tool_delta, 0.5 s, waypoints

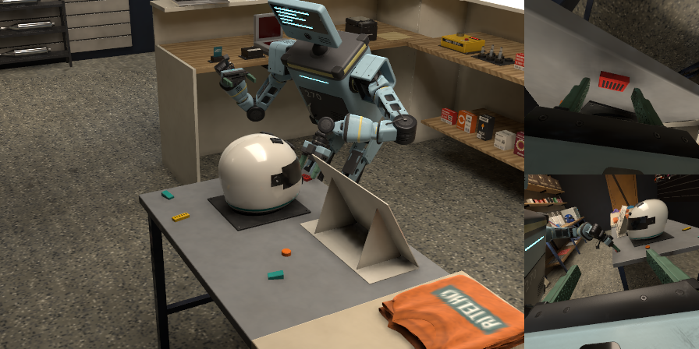R -87 881 2915, 46 7 -88, -89 3 -46, 110. L 185 1112 2417, -40 84 -37, 68 0 -73, 70. Base. Camera 1139, 0 42 91, 100 0 0

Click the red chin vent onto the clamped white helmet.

L503500510 B500500500
